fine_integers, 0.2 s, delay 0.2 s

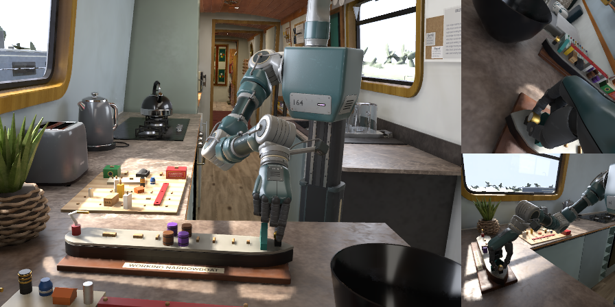R 557 172 78, 4 2 -100, 86 50 5, 5, tips 16 33 124, 17 60 125, 6 45 63, -10 43 56, -22 42 51. Base. Camera 1281 546 419, -80 -56 -21, -57 82 4
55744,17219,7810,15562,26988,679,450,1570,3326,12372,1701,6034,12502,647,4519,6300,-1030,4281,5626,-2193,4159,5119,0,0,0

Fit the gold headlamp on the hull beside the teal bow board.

55758,17179,7142,15578,26995,610,52,1753,5000,11801,1852,4353,11881,644,4530,6306,-1065,4229,5614,-2134,4112,5150,-4,3,0
